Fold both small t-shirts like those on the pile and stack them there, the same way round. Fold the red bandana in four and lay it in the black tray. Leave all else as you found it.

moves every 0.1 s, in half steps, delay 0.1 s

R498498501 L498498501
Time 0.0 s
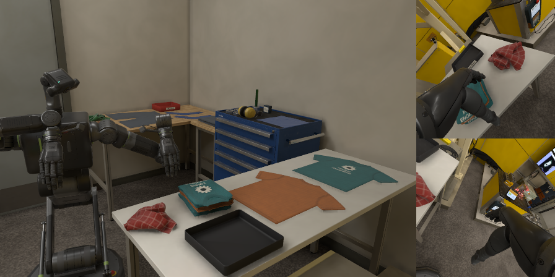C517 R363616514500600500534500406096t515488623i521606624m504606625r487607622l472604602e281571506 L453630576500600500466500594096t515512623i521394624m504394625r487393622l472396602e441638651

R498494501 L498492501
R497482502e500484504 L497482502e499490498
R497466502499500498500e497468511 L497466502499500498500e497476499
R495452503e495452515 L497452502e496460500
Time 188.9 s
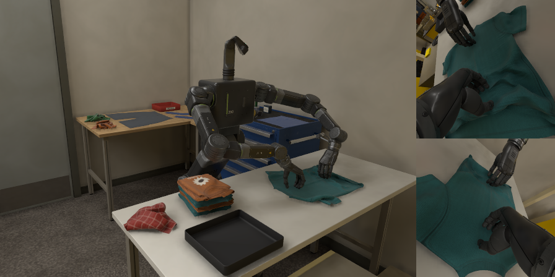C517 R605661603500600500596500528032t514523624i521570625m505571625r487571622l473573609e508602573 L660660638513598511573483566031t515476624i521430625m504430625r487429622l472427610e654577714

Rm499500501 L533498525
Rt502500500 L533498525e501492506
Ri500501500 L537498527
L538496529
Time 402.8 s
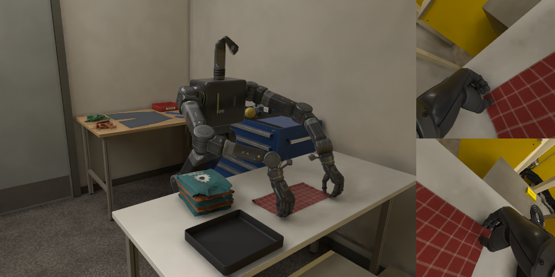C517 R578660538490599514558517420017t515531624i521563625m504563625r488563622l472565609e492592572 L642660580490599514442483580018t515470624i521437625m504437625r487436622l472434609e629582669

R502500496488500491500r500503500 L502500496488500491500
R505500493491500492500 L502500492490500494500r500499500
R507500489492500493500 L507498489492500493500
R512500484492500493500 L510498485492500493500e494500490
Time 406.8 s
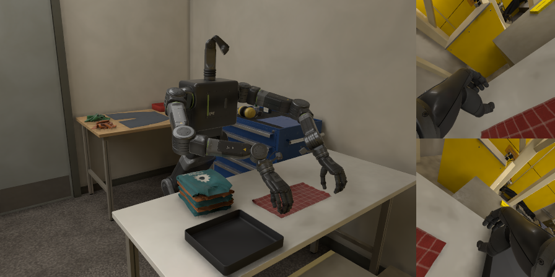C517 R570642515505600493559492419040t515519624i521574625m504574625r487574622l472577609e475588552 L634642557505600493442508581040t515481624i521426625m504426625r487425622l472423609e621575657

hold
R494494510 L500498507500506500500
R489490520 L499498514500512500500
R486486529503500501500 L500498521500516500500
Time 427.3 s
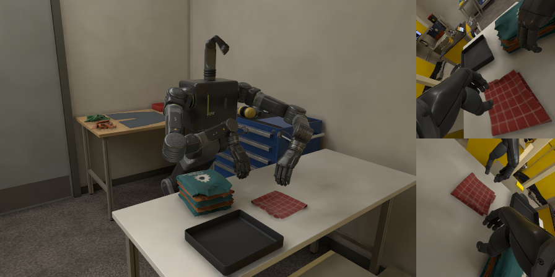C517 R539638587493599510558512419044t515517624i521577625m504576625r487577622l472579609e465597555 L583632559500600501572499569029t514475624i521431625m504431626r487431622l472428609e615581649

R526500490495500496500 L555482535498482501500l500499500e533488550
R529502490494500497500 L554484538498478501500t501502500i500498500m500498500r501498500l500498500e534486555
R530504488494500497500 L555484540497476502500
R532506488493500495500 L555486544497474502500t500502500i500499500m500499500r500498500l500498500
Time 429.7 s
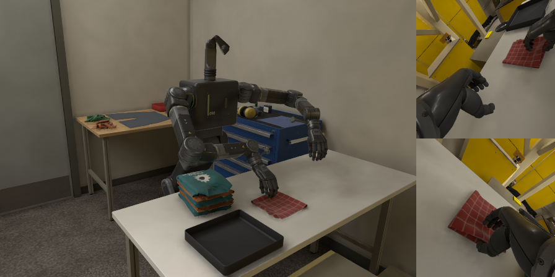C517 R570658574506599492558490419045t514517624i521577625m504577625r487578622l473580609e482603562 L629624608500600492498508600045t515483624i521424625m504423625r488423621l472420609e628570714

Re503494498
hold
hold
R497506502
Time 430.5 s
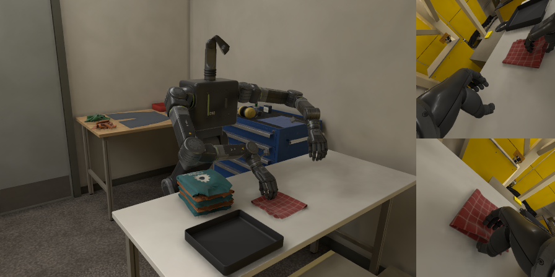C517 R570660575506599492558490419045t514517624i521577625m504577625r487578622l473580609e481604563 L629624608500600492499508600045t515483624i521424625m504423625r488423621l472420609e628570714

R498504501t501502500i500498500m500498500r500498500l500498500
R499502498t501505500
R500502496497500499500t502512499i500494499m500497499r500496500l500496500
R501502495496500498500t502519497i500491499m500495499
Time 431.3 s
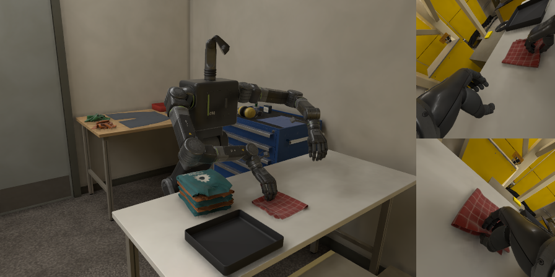C517 R570661573507599489558487420010t516540620i520563624m504568624r487568622l473570609e482605563 L629624608500600492499508600045t515483624i521424625m504423625r488423621l472420609e628570714

R501498497t500506499i500494499m500495500r500495500l500495500
R501498497499500498500t500506499i500495500m500496500r500496500l500497500
R501498495498500497500t500504499i500496500m500497500r500497500l500497500
R501498495496500498500t500506499i500495499m500496500r500496500l500496500
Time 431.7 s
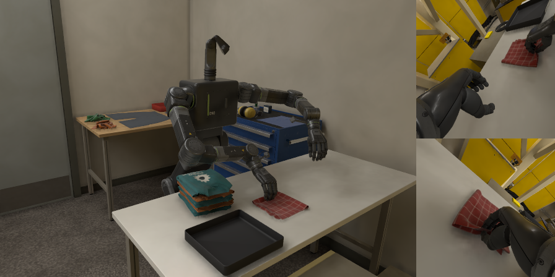C517 R571661573509599488558485420001t516544619i521559624m504562624r487563622l473565609e482605563 L629624608500600492499508600045t515483624i521424625m504423625r488423621l472420609e628570714

R500500496496500498500i500494498m500496499r500496500l500496500
R500500496t501508497i500493498m500496499l500497500
R500500496499500498500t501508497i500492498m500496499r500497500l500497500
R501498495497500499500
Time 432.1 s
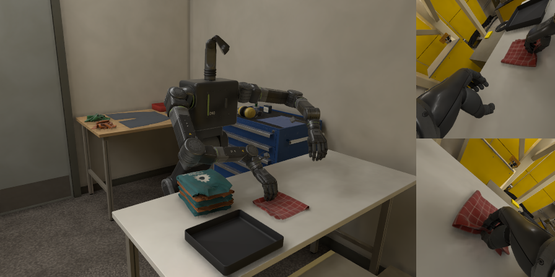C517 R572662572510599486558483420000t516545620i521559624m504559624r487558622l473560609e482605563 L629624608500600492499508600045t515483624i521424625m504423625r488423621l472420609e628570714

R502498496496500498500t501509496i499491497m500496499r500498500l500498500
R501500497t501510496r500498500
R499500498498500497500i499490497m501496499l500499500
Rl500499500
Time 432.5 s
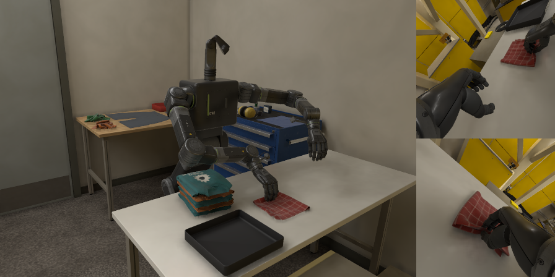C517 R572662571511598484558481421000t516545620i521559625m504559624r487556622l473558609e482605564 L629624608500600492499508600045t515483624i521424625m504423625r488423621l472420609e628570714

R497498499496500498500t501511496m500495499l500499500
Ri500489496r500499500l500499500
R498500501t501512495m500495498l500498500
Ri500488496r500498500
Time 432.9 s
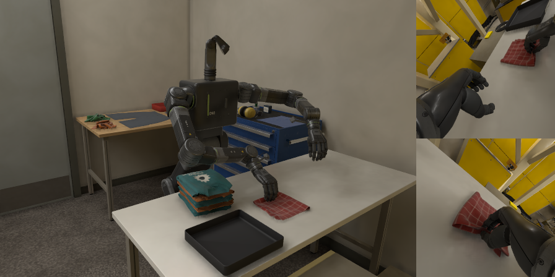C517 R572662571512598483558479421000t517545621i521559625m504558625r487555622l472556609e482606564 L629624608500600492499508600045t515483624i521424625m504423625r488423621l472420609e628570714

R498498501
R497494499
R497488499m500495498e503492494
R497484499498500497500e503490494
R498478501494500494500t501513495
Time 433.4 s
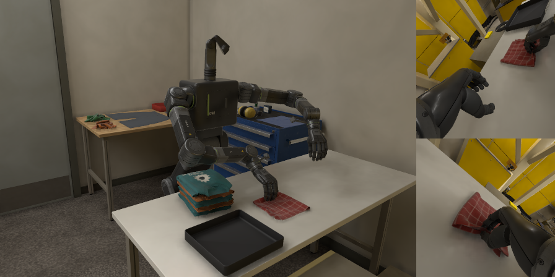C517 R572660571512598483558479421000t517545621i522559625m504558625r487553622l472556609e482604563 L629624608500600492499508600045t515483624i521424625m504423625r488423621l472420609e628570714

R497476502489500493500m501495498 L498496501
R498472501485500490500l500499500
R498468501484500488500i498487495r500499500
R500468500484500488500m500494497
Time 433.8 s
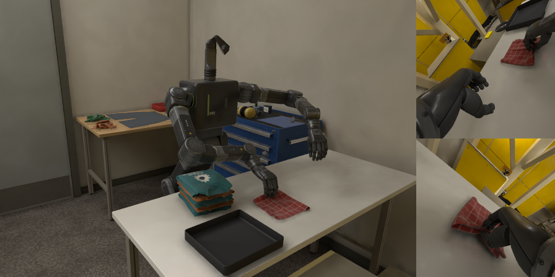C517 R573656571518595475556469423000t517545621i522559625m504558625r487553622l472555609e481604563 L629624608500600492499508600045t515483624i521424625m504423625r488423621l472420609e628570714

R497478499t501513494
hold
Rm500494498
hold
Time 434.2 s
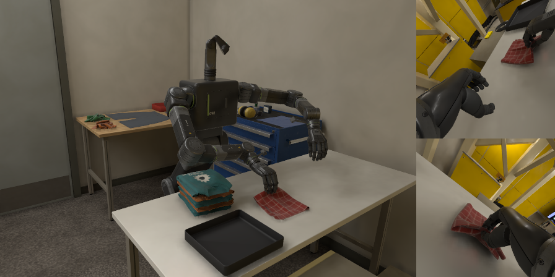C517 R573652570522593470555463425000t516545621i520560625m504557625r487552622l472555609e481604563 L629624608500600492499508600045t515483624i521424625m504423625r488423621l472420609e628570714

hold
R498498501
R500494500499500498500i500486495
R502490496
R506484490498500497500
R507480489496500498500l500499500
R508476486t501514494m501494497
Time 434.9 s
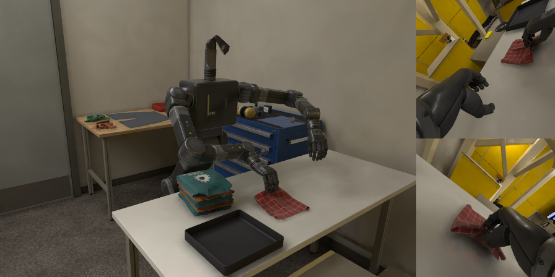C517 R574650569523592469554461425000t516545621i521559626m504557625r487552622l472555609e482603562 L629624608500600492499508600045t515483624i521424625m504423625r488423621l472420609e628570714

R509476488496500498500
R508474486e507484492
R508474486496500498500e507484492
R509472483496500498500e507484492
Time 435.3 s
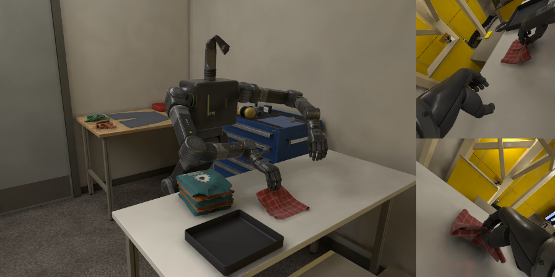C517 R576646566524591467554459426000t516545622i521560626m504557625r487552622l472554609e483601561 L629624608500600492499508600045t515483624i521424625m504423625r488423621l472420609e628570714

R509472483495500496500e506486494
R509470483495500496500
R508470482495500496500
R510470481
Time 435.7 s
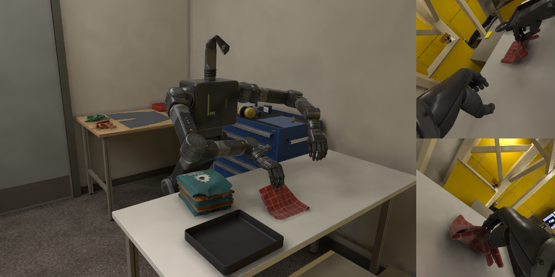C517 R578641563526590464553456427000t516545622i521560626m504557625r487552622l472554609e483598560 L629624608500600492499508600045t515483624i521424625m504423625r488423621l472420609e628570714

R510470481496500498500
R511468480
R509468479496500498500
R509466479
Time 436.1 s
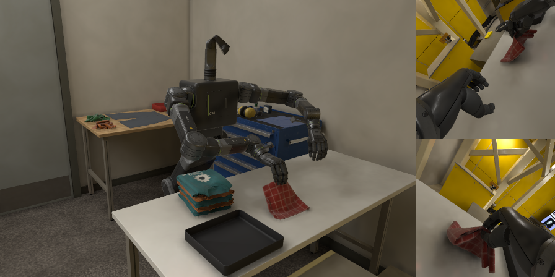C517 R581635559527588462552453428000t516545622i521560626m504557625r487552622l472554609e484595558 L629624608500600492499508600045t515483624i521424625m504423625r488423621l472420609e628570714

R508466477498500497500
R509466476e506478490
R509470479497500499500e507478492
R507468480496500498500e505480493
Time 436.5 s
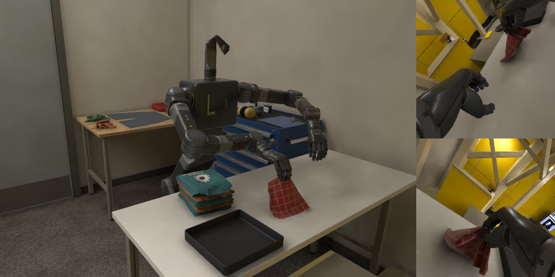C517 R583628554528588461551452429000t516545622i521560626m504557625r487552622l472554609e485591556 L629624608500600492499508600045t515483624i521424625m504423625r488423621l472420609e628570714

R507470480
R505472476
R504470475
R502472476
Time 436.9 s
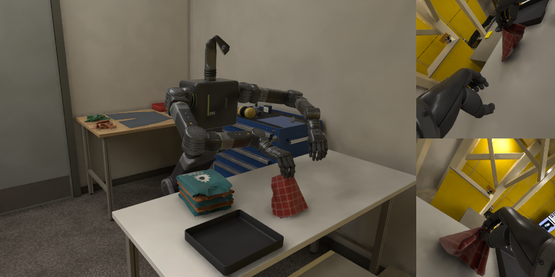C517 R585623550529587460551450430000t516545622i521560626m504557625r487552622l472554609e485588555 L629624608500600492499508600045t515483624i521424625m504423625r488423621l472420609e628570714

R500474477
R500474479
R498474480
R498478480
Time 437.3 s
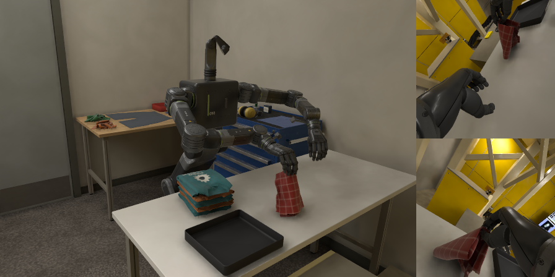C517 R586618545529587460551450430000t516545622i521560626m504557625r487552622l472554609e484586554 L629624608500600492499508600045t515483624i521424625m504423625r488423621l472420609e628570714

R497480479
R495480480
R496482484
R496486489e497486495
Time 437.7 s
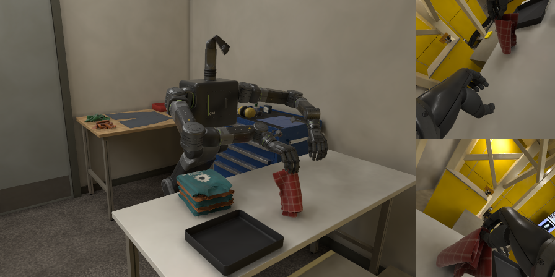C517 R586614541529587460551450430000t516545622i521560626m504557625r487552622l472554609e483584553 L629624608500600492499508600045t515483624i521424625m504423625r488423621l472420609e628570714

hold
hold
hold
hold
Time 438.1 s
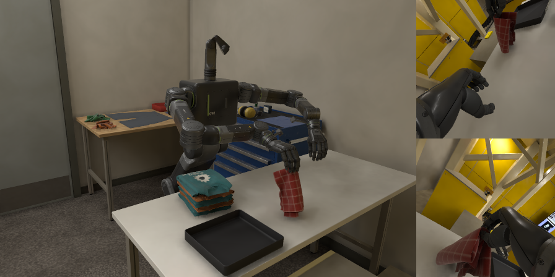C517 R586613540529587460551450430000t516545622i521560626m504557625r487552622l472554609e483582552 L629624608500600492499508600045t515483624i521424625m504423625r488423621l472420609e628570714

hold
hold
hold
hold
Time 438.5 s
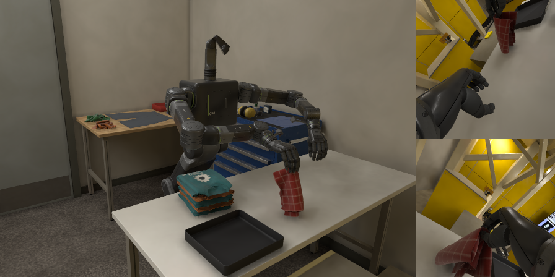C517 R586613540529587460551450430000t516545622i521560626m504557625r487552622l472554609e483582552 L629624608500600492499508600045t515483624i521424625m504423625r488423621l472420609e628570714

hold
hold
hold
hold
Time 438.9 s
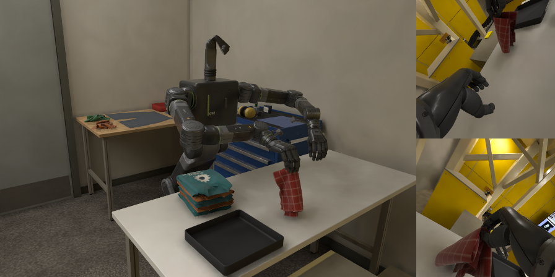C517 R586614540529587460551450430000t516545622i521560626m504557625r487552622l472554609e483582552 L629624608500600492499508600045t515483624i521424625m504423625r488423621l472420609e628570714

hold
hold
hold
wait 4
R496494500501500502500
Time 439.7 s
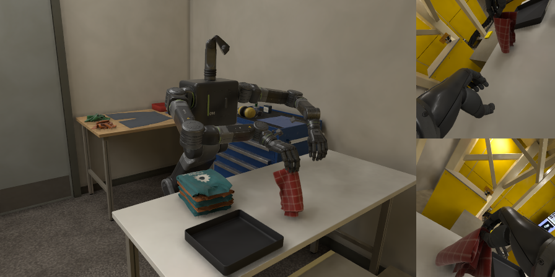C517 R586613540529587460551450430000t516545622i521560626m504557625r487552622l472554609e483582552 L629624608500600492499508600045t515483624i521424625m504423625r488423621l472420609e628570714

R494490497505500504500
R493486495507500505500
R492486493510500506500
R492488493511500507500
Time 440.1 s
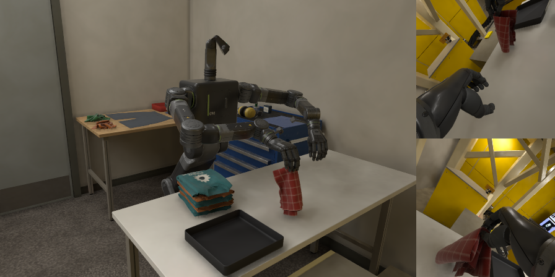C517 R585612539526589464553455428000t516545622i521560626m504557625r487552622l472554609e482580552 L629624608500600492499508600045t515483624i521424625m504423625r488423621l472420609e628570714

R491486492511500507500
R490486490511500507500
R490486490511500507500
R488486491512500509500
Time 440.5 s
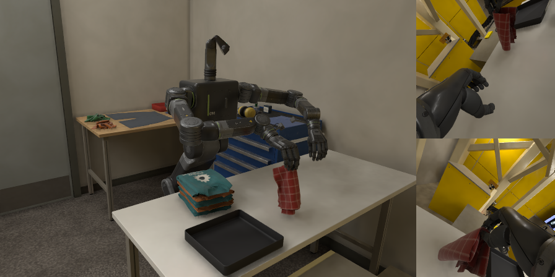C517 R583610538521593471555464425000t516545622i521560626m504557625r487552622l472554609e482578551 L629624608500600492499508600045t515483624i521424625m504423625r488423621l472420609e628570714

R488484491512500509500
R485484490512500509500
R484486488512500509500
R484488488513500511500
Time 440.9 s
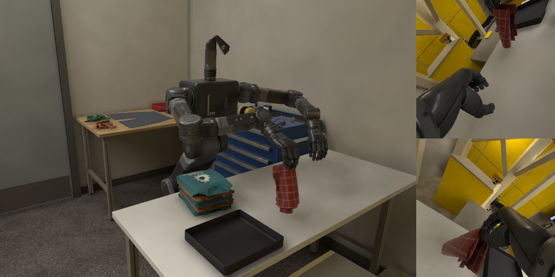C517 R581608536516596478557473422000t516545622i521560626m504557625r487552622l472554609e481575550 L629624608500600492499508600045t515483624i521424625m504423625r488423621l472420609e628570714

R484488488515500510500
R481486488515500510500
R481490488515500510500e495480496
R480490486513500511500
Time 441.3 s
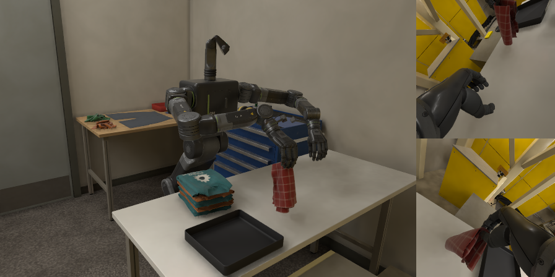C517 R578606534508599489558486420000t516545622i521559626m504557625r487552622l472554609e480572549 L629624608500600492499508600045t515483624i521424625m504423625r488423621l472420609e628570714

R479490487513500511500
R477490488515500510500
R477490488515500510500
R476490486515500510500
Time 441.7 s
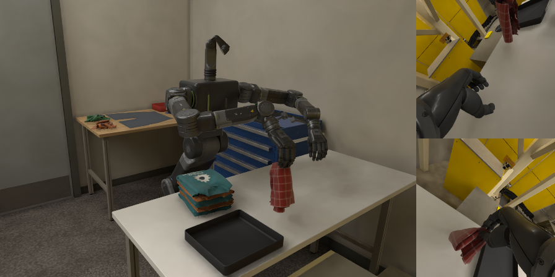C517 R574604532501600499559499419000t516545622i521559626m504557625r487552622l472554609e480569549 L629624608500600492499508600045t515483624i521424625m504423625r488423621l472420609e628570714

R476492486513500511500
R476492486513500511500
R476494486513500511500
R474494487514500508500
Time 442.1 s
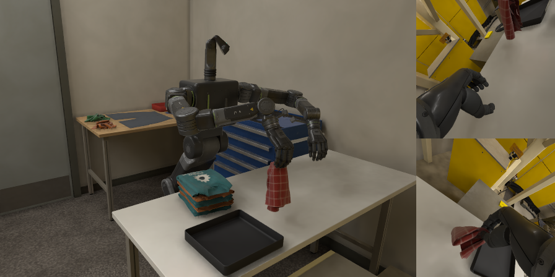C517 R569603529493599508559511420000t516545622i521559626m504557625r487552622l472554609e479567548 L629624608500600492499508600045t515483624i521424625m504423625r488423621l472420609e628570714

R473492485514500508500
R473492485512502509500
R474494487512500509500
R475496489511500507500
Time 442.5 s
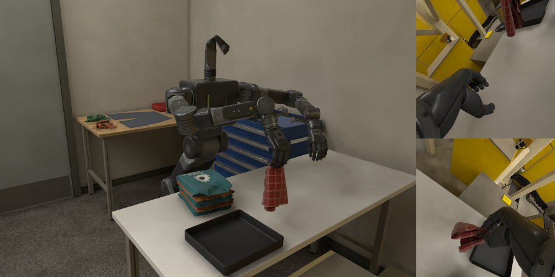C517 R564602527487598517557522421000t516545622i521559626m504557625r487552622l472554609e479566548 L629624608500600492499508600045t515483624i521424625m504423625r488423621l472420609e628570714

R475496489511500507500
R478496490509500508500
R478498490508500507500
R479498491507500505500
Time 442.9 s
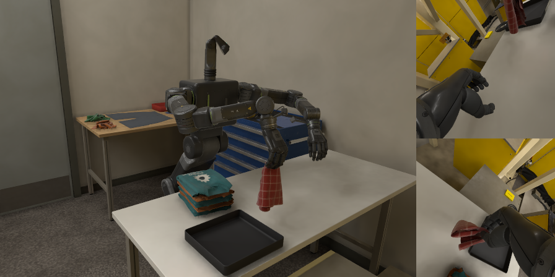C517 R560602525482596524556529423000t516545622i521559626m504557625r487552622l472554609e479565548 L629624608500600492499508600045t515483624i521424625m504423625r488423621l472420609e628570714

R479498491507500505500
hold
hold
hold
